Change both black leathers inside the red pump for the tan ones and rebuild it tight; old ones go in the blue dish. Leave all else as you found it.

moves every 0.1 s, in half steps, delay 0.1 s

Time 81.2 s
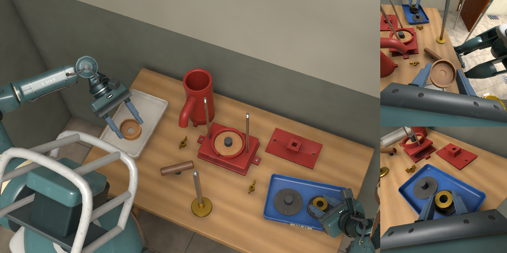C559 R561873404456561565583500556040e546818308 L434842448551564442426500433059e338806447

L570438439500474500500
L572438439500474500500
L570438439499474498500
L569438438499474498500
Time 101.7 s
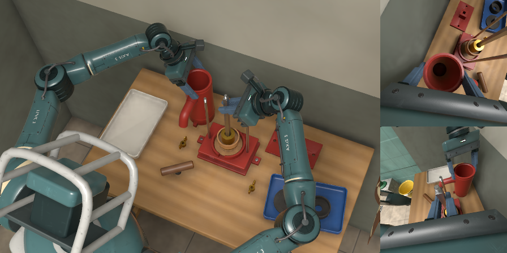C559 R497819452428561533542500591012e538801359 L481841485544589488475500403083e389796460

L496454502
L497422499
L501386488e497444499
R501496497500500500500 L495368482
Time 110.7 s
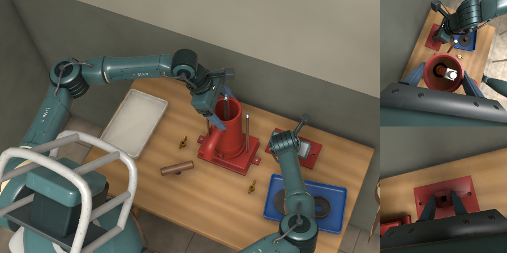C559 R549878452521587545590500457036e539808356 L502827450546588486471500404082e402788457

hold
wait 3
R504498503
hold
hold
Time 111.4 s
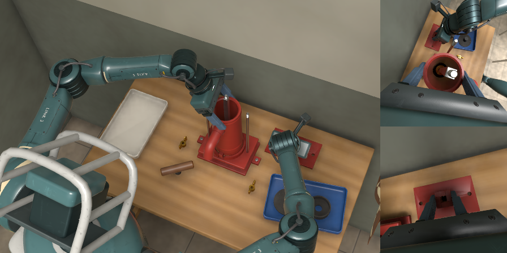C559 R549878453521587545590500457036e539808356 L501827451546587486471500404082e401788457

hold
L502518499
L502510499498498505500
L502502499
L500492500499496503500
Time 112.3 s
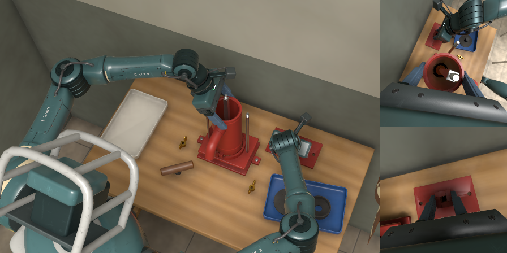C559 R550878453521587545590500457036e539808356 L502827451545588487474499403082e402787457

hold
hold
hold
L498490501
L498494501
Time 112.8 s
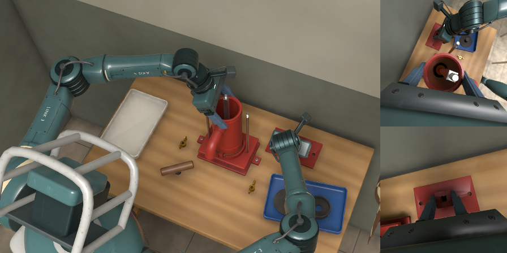C559 R550878453521587545590500457036e539808356 L502826451545588487474499403082e402786457

L496498500
L496500500
L497504499
L497508499
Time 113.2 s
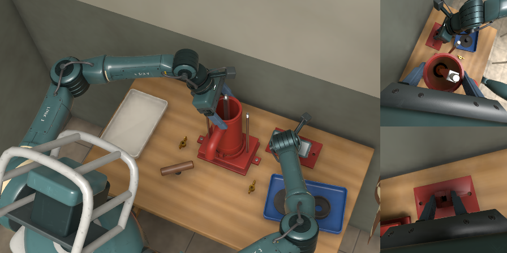C559 R550878453521587545590500457036e539808356 L502827451545588487474499403082e402786457

L497512499
L497516499
hold
L498506501
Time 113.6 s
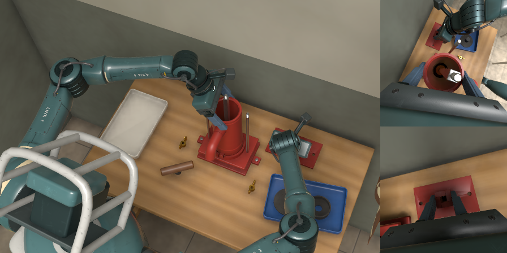C559 R550878453521587545590500457036e539808356 L502829451546588487474499403082e402787457

hold
hold
R500484500 L498496501
R500468500 L500500500500500500528
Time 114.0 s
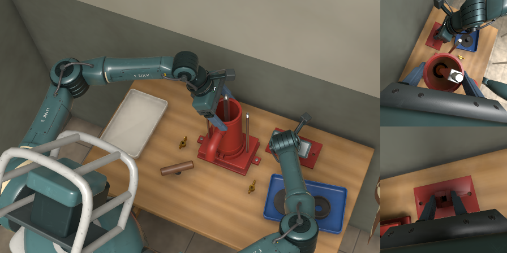C559 R550878453521587545590500457036e539808356 L502829451546588487474499403082e402788457

R498436501
R495408498502500499500
R492392493
R486390487
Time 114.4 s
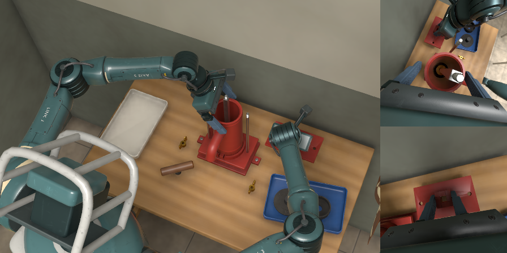C559 R549864452522587545590500457036e541802355 L502829451546588487475499403108e402788457

R480392483e516442478
R480388483 L497498499
R479388481 L492488502
R479388481 L482476505500498500500
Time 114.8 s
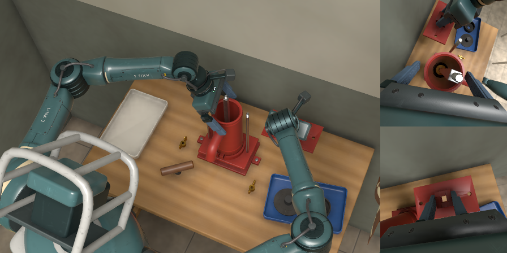C559 R545842448522587544590500457036e544791350 L502829451546588487474499403110e402788457

R481390480 L461464511496486505500
R479390481 L442460518487472509500
R477390481 L429470527476448515500
R471392483501500502500 L425490529468428521500
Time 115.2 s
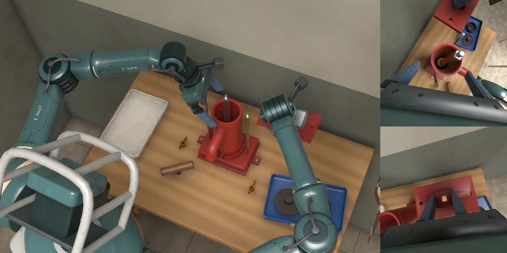C559 R541820444522587544590499457036e545781347 L492822454544589488489492401110e395784458

R455400487 L423500530465418524500
R438410493e483450511 L425502529467416524500e449482501
R422424502e477452521 L428502530469414523500e451482500
R411438510e472458532 L430506527471412522500e453486497
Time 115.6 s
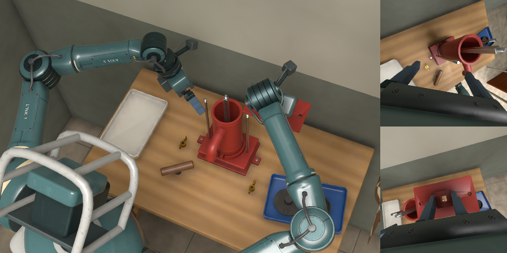C559 R531801442521587544590500457036e542772347 L476821461536593490549472418110e384781459

R404462522e463468546 L441518521473412523500
R403476534e457476556 L453532513475412522500
R412488538e455482557 L471546504477412521500
R424494536e458486549 L482558496480410522500
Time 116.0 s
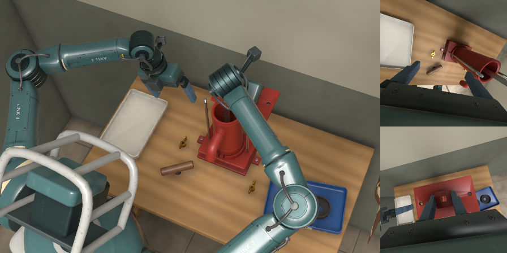C559 R511794447522587544590500456036e535765356 L465827465527596491592472471110e376779459

R449504524e472494532 L492568488481410521500
R471512513e486502516 L497576486483408520500
R488514504 L501578484485408519500
R496510500 L500580482488410520500
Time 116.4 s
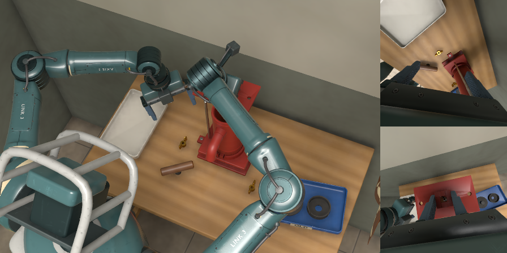C559 R501796452522587544590500456036e528763364 L463842463518598493592486538110e378781460

R499508498 L503586483491416518500
R501506497 L506592486494428514460
R499502498 L510594488496452509460
L511588490497476504460
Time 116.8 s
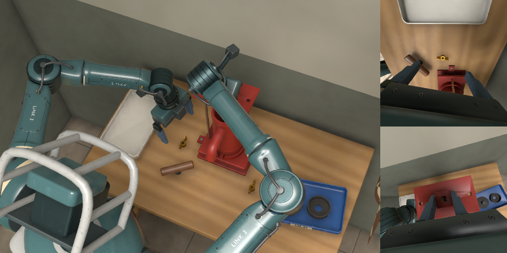C559 R501799452521587544590500457036e529765364 L464861459510599494557499582105e385787460

L510564493500492500460
L507540496500498500466
L504516498
R500496500
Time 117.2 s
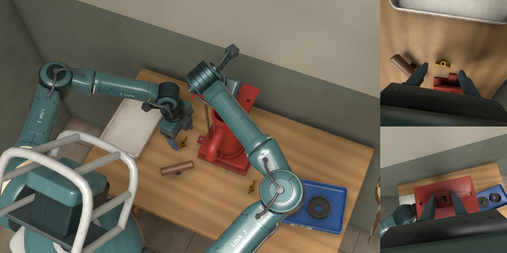C559 R501799452521587544590500457036e528765365 L466873458509599494552501585069e390794460

L500498500
hold
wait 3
R498496496 L500500500
hold
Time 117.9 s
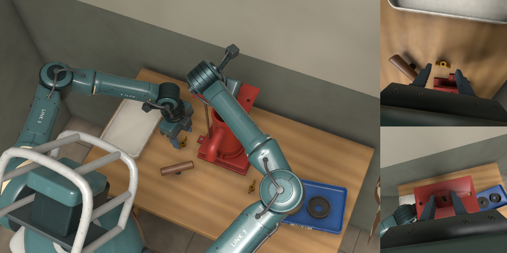C559 R501799452521587544590500457036e528765365 L466873458509599494552500585057e390794460

hold
L500500500
hold
R499496498
R499500498502500499500
R499504498
R499508498
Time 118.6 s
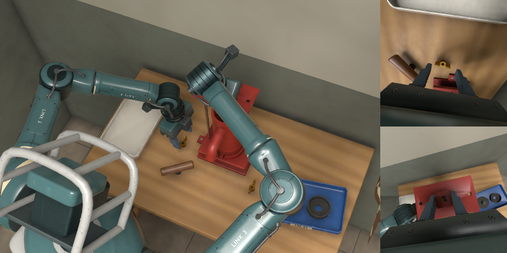C559 R501799451522587545590500457036e529765364 L466873458509599494552500585057e390794460

R499508498
R499506498
R499506498
R499508498
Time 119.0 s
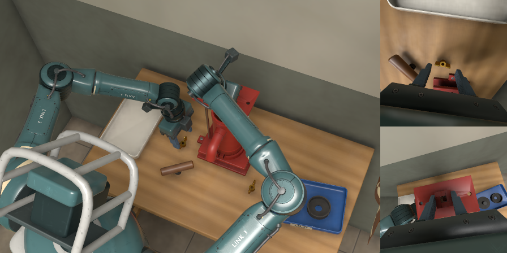C559 R501802451522587545590500457036e529766364 L466873458509599494552500585057e390794460

R499508498
R499504498
R499502498
hold
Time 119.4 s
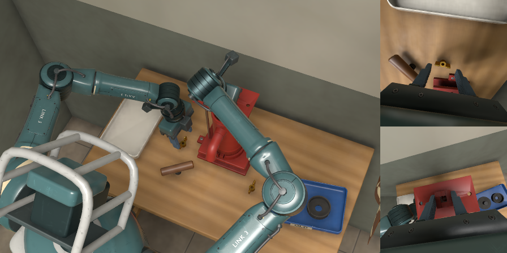C559 R501804451522587545590500457036e530767364 L466873458509599494552500585057e390794460

R500498500
hold
hold
R497506499
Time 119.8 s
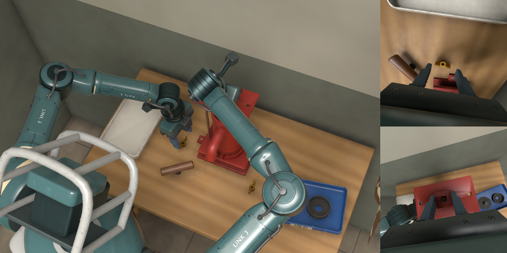C559 R501805451522587545590500457036e530767364 L466873458509599494552500585057e390794460

R497516499
R498524501499500498500
R498524501
R497522499
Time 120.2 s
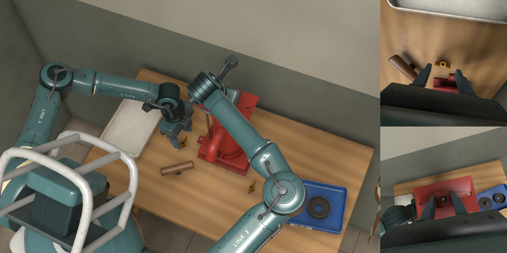C559 R501809452522587544590499457036e530769365 L466873458509599494552500585057e390794460

R499516498
R499512498
R499512498
hold
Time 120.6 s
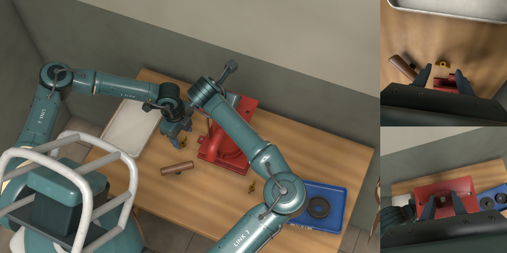C559 R500814452522587544590499457036e531771365 L466873458509599494552500585057e390794460

hold
hold
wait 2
R500502500
R500510500
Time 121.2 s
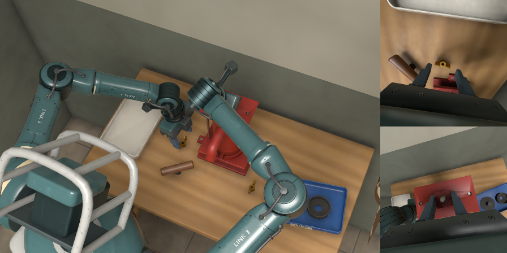C559 R500814452522587544590499457036e531772365 L466873458509599494552500585057e390794460

R499518498
R499520498
R499518498
R499512498
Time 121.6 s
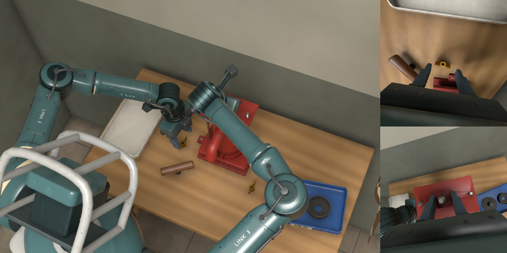C559 R500819452522587544590499457036e531774365 L466873458509599494552500585057e390794460

hold
hold
hold
hold
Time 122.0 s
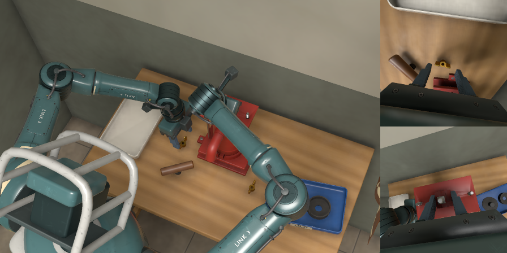C559 R500820452522587545590500457036e532774365 L466873458509599494552500585057e390794460

R498500501
R498500501500500500526
hold
R500500500
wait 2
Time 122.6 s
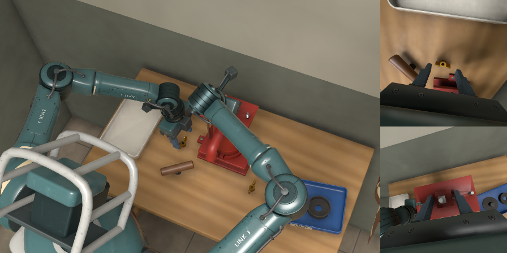C559 R500820452522587545590500457055e531774365 L466873458509599494552500585057e390794460

hold
R500498500
R497490495
R494478485501502502500
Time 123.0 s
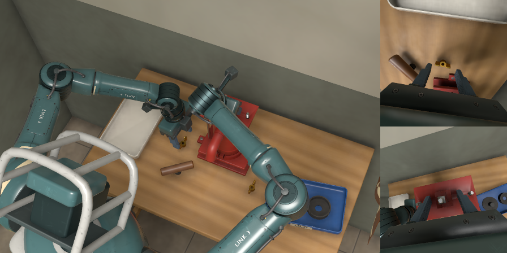C559 R500819451522587545590500457062e531774365 L466873458509599494552500585057e390794460

R495466460500512509500
R499462436498526519500
R511476416495544530500e534486447
R527496408492558538472
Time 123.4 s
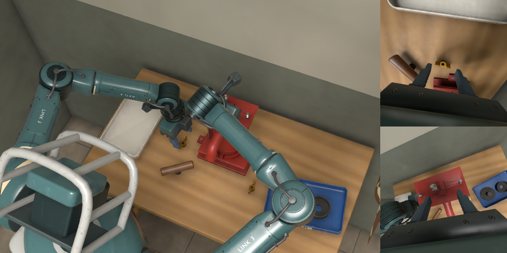C559 R500813441519589542583508445062e534772361 L466873458509599494552500585057e390794460

R548522415491564540500
R565544429491566539500
R567564446487568536500
R559578457486570534500
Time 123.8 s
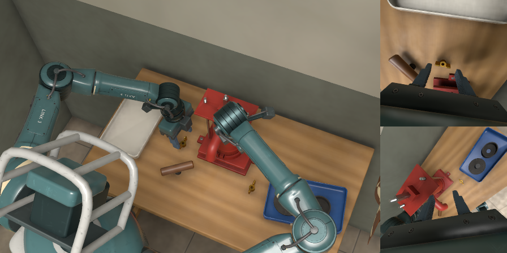C559 R511818425510595530545522414040e543775346 L466873458509599494552500585057e390794460

R540592468484572531500
R520602478483572529500
R503604489481568525500e500538509
R497608495481566521500e496540518 Le502496499
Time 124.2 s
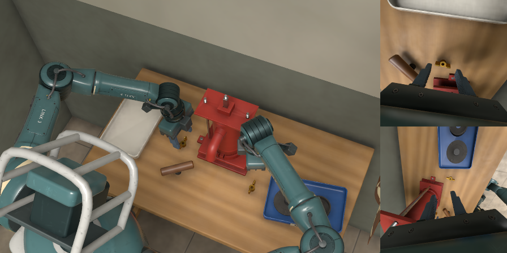C559 R518838419499599516490516402034e547785341 L466873458509599494552500585057e390794460

R493606499483554515500
R492606497486542512523
R493598499492526506500
R494588501497512504500
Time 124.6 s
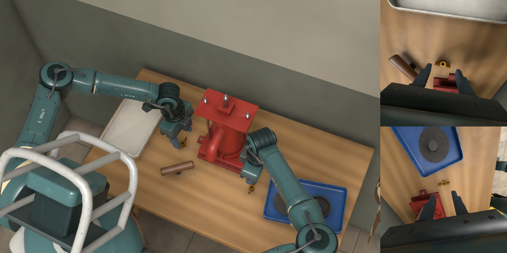C559 R516861418492599506454501411043e546795345 L466873458509599494552500585057e390794460

R495564503
R496540502500502500500
R498516501
R500504500
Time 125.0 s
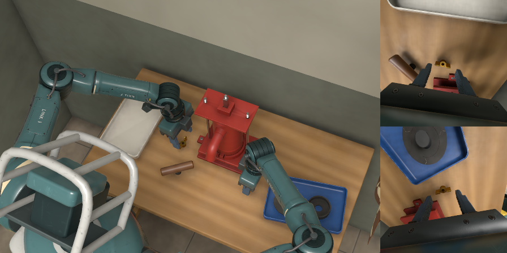C559 R515873419491599505451500413057e545802347 L466873458509599494552500585057e390794460

R500500500
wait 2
R500506500 L500508500
R500514500 L499516498
R503528501500498500500 L501528497
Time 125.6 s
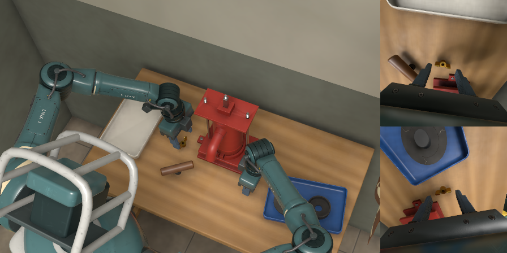C559 R515874419491599506451500413057e545802347 L466874458509599494552500585057e391794460

R503534501 L501536497
R501530502 L501534497502500499500
R500520500 L499522498
R500510500 L499510498
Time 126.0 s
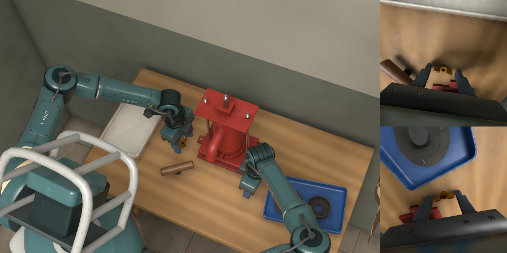C559 R516880419491599506452500412057e544805347 L466881458509599495552500585057e392797459

hold
hold
R500500500500500500460 L500500500500500500460
R500500500500500500460 L500500500500500500460
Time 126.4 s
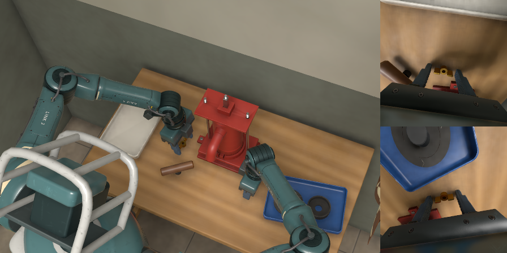C559 R516881419491599506452500412057e544806348 L466882457509599495552500585057e392798459

R500500500500500500460 L500500500500500500460
R500500500500500500460 L500500500500500500460
R500500500500500500490 L500500500500500500490
R500500500500500500490 L500500500500500500490
R500500500500500500490 L500500500500500500490
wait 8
R500486500 L501488502
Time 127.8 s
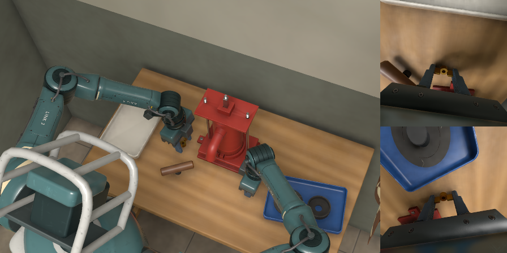C559 R516881419491599506452500412041e544806348 L466882457509599495552500585041e392798459

R500468500 L501472502
R500442500 L500444500
R500420500e507458496 L499422498
R501400502498496501500e507448496 L500406500
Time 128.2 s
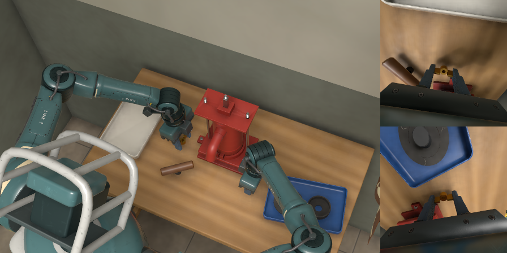C559 R516875419491599506452501412041e544803347 L466876458509599495552499585041e391795460

R501392502498494501500 L501398502
R500392500500492500500 L500396500
R500390500500492500500 L499392498
R500392500500490500500 L498396501
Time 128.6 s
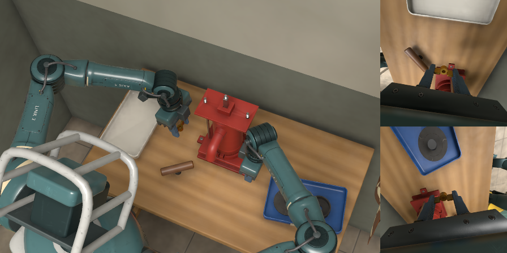C559 R516852419491599505455500411041e546792346 L466854458510599495552499585041e387785460

R501392502500490500500 L501396502e494448492
R499392503501492502500 L502394499
R499390503501492502500 L502392499
R499394512500490500500 L504396500
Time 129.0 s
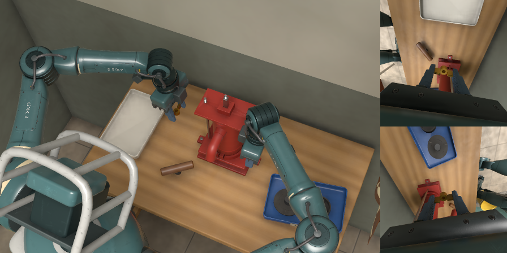C559 R516829419490599505461501408041e545782346 L466832458510599495552499585041e386774458

R498404528500492500500 L514402502
R496428558500494500500 L542422499
R494458584 L569448498
R492482594 L582474498
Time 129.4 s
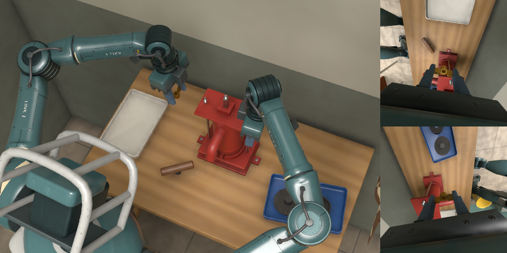C559 R515809425490599504466501406041e540774353 L470811457510599495552500585041e391766455

R495496586500500500500 L578492498
R497506560 L555506499
R499516534 L531514500
R500518513 L512514501
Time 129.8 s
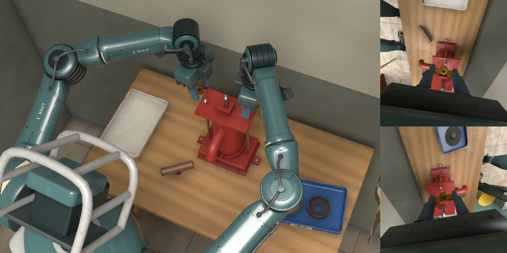C559 R514807442489599503467500405041e528772368 L485808457509599494552500585041e407765451

R500514504 L504512500
R500508500 L500508500
hold
hold
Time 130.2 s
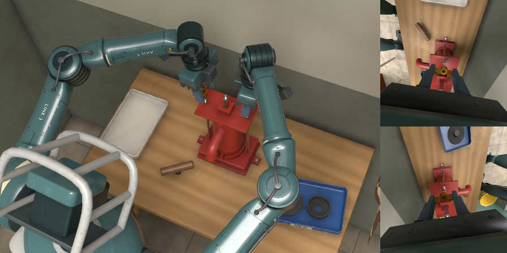C559 R514809444490599504467500406041e527773370 L487811457509599495552500585041e408766451

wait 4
R500510500501500497500 L498510501
R497522499500500496500 L498520501503500501500
R497526499 L499522503
R499522498 L500518500
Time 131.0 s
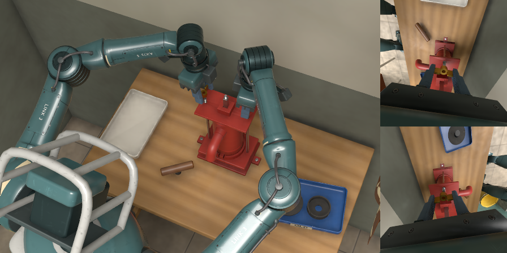C559 R514812444491600504467501406041e528774369 L487813457509599495552499585041e408767451

R499518498 L500516500
R498518501 L500516500
R500516500 L500516500
R500516500 L500516500
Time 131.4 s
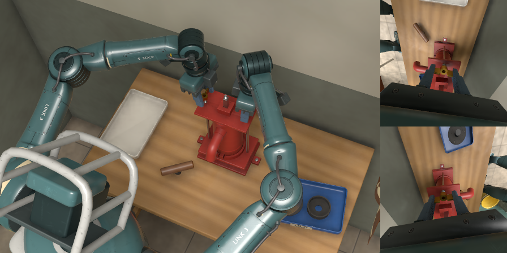C559 R513816444492600504467501406041e529776369 L487816457509599496552499585041e407769452

R500514500 L500516500
R500514500 L500512500
L500506500
hold
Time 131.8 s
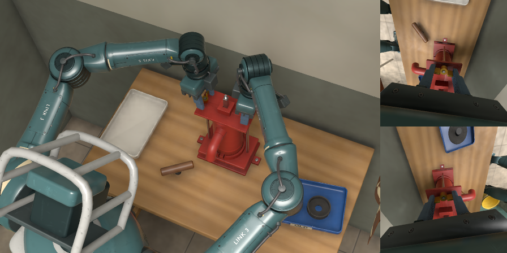C559 R513819444491600504467501406041e529777369 L487820457509599495552499585041e407770452

hold
R500504500501500497513 L498504501500500500513
hold
hold
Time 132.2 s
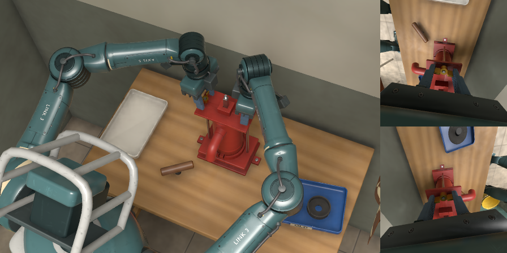C559 R513819444492600504467501406045e529777369 L487820457509599495552499585046e407770452

hold
R498498501 L496496502
R491494505499500503500 L489492505
R482488509 L483490511
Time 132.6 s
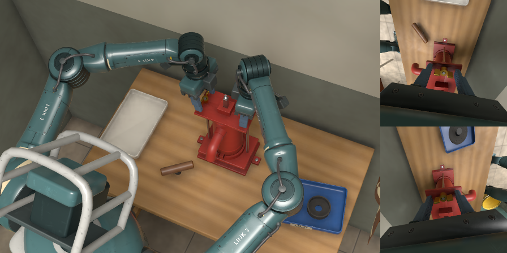C559 R513819444492600504467501406054e530777369 L486820458509599496552499585054e407770452

R476486510 L479488515
R476486510501500502460 L479486515498500501460
R483490506499500503460 L481488512498500501460
R492494506498500501460 L491494509498500501460
